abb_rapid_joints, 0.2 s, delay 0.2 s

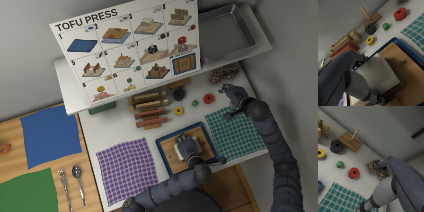R joints 31 38 -9 112 36 -96 21, 551 -311 175, 0 0 -100, 100 0 0, 96, tips 15 -12 123, 21 106 124, 4 106 125, -13 107 122, -28 104 102. L joints 37 0 -72 105 -4 -103 70, 432 -100 53, 8 0 -100, -100 2 -8, 90, tips 15 4 125, 21 -100 126, 4 -100 125, -12 -101 122, -28 -100 104. Torso joints 695. Base. Camera 341 84 1180, 28 -11 -96, -33 -94 1
T_ROB_R: MoveAbsJ [30.9,37.7,-9.4,112.3,35.8,-96.3,20.7], vmax, fine, tool0;
T_ROB_R: g_MoveTo 96.0;
T_ROB_R: Set_thumb [14.9,-12.0,123.1];
T_ROB_R: Set_index [21.1,105.6,124.2];
T_ROB_R: Set_middle [3.9,106.3,125.3];
T_ROB_R: Set_ring [-12.6,106.7,121.6];
T_ROB_R: Set_little [-28.2,104.4,102.2];
T_ROB_L: MoveAbsJ [36.7,0.0,-71.9,105.0,-4.5,-102.9,70.0], vmax, fine, tool0;
T_ROB_L: g_MoveTo 89.6;
T_ROB_L: Set_thumb [14.9,4.3,125.1];
T_ROB_L: Set_index [21.1,-100.2,125.5];
T_ROB_L: Set_middle [3.8,-100.3,125.3];
T_ROB_L: Set_ring [-12.5,-100.9,121.8];
T_ROB_L: Set_little [-27.9,-100.2,104.5];
Set_torso [694.6];
Set_base [0.0,0.0,0.0];

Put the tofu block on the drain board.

T_ROB_R: MoveAbsJ [30.8,37.7,-9.4,112.4,35.9,-96.4,20.8], vmax, fine, tool0;
T_ROB_L: MoveAbsJ [37.1,-0.2,-71.5,106.0,-4.1,-104.1,69.5], vmax, fine, tool0;
T_ROB_L: g_MoveTo 96.0;
T_ROB_L: Set_thumb [15.0,12.5,122.7];
T_ROB_L: Set_index [21.0,-100.7,125.5];
T_ROB_L: Set_middle [3.9,-100.6,125.3];
T_ROB_L: Set_ring [-12.4,-101.3,121.7];
T_ROB_L: Set_little [-27.9,-100.5,104.9];
